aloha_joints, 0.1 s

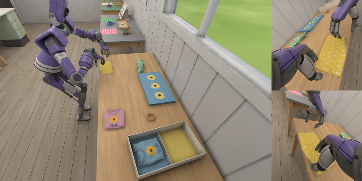R joints 53 39 -43 137 43 -85 25, 360 -50 81, -10 2 -99, 72 69 -6, 48, tips 15 15 124, 21 78 125, 4 79 125, -13 79 121. L joints 55 54 -38 127 60 -70 16, 417 135 82, -12 -6 -99, -77 64 5, 48, tips 15 -15 124, 21 -78 126, 4 -78 126, -13 -79 121. Torso joints 420. Base. Camera 507 -1253 841, 15 70 -70, 98 -18 4
[0.952, 0.946, -0.657, 2.217, 1.040, -1.226, 0.281, 0.50, 0.015, -0.015, 0.124, 0.021, -0.078, 0.126, 0.004, -0.078, 0.126, -0.013, -0.079, 0.121, 0.916, 0.681, -0.759, 2.396, 0.752, -1.484, 0.430, 0.50, 0.015, 0.015, 0.124, 0.021, 0.078, 0.125, 0.004, 0.079, 0.125, -0.013, 0.079, 0.121, 0.420, 0.000, 0.000, 0.000]

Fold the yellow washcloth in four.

[0.972, 0.947, -0.659, 2.157, 1.132, -1.182, 0.120, 0.50, 0.015, -0.015, 0.124, 0.021, -0.078, 0.126, 0.004, -0.077, 0.125, -0.013, -0.079, 0.121, 0.945, 0.666, -0.786, 2.370, 0.796, -1.439, 0.317, 0.50, 0.015, 0.015, 0.124, 0.021, 0.078, 0.125, 0.004, 0.079, 0.125, -0.013, 0.079, 0.122, 0.420, 0.000, 0.000, 0.000]
